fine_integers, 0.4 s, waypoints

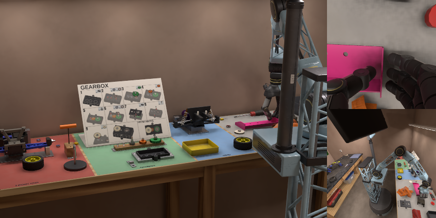R 723 -98 920, 0 0 -100, 16 -99 0, 19, tips 0 -22 176, 30 20 178, 0 20 178, -30 20 178. Base. Camera -1637 955 1720, 94 -18 -29, -19 -98 0
72332,-9804,92016,-31301,-2577,27,1910,0,-2244,17608,3034,1997,17797,0,1996,17796,-3034,1995,17796,0,0,0

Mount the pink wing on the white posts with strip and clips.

72367,-9808,91026,-31307,-2585,-56,1919,0,-2236,17540,3034,2054,17757,0,2053,17756,-3034,2051,17756,8,0,2
